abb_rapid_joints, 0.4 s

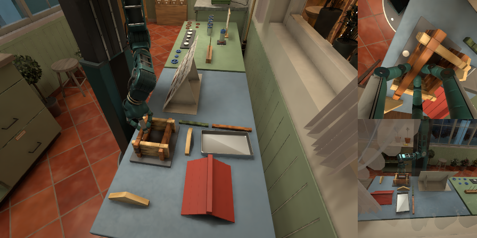R joints 54 -13 102 -31 -100 -73, 168 -188 105, 12 4 -99, 95 28 13, 23, tips 0 -25 153, 15 9 152, -14 8 152. Torso joints 828. Base. Camera 524 -578 666, -31 63 -71, 91 41 -3
MoveAbsJ [54.3,-13.1,102.3,-31.2,-99.6,-73.5], vmax, fine, tool0;
g_MoveTo 22.9;
Set_thumb [0.0,-25.5,152.6];
Set_index [15.3,8.8,151.5];
Set_middle [-14.0,8.1,152.0];
Set_torso [827.5];
Set_base [0.0,0.0,0.0];

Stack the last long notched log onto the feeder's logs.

MoveAbsJ [54.3,-13.2,103.0,-31.3,-100.1,-73.8], vmax, fine, tool0;
g_MoveTo 31.7;
Set_thumb [0.0,-29.3,151.9];
Set_index [21.3,12.4,151.5];
Set_middle [-19.9,11.6,152.0];
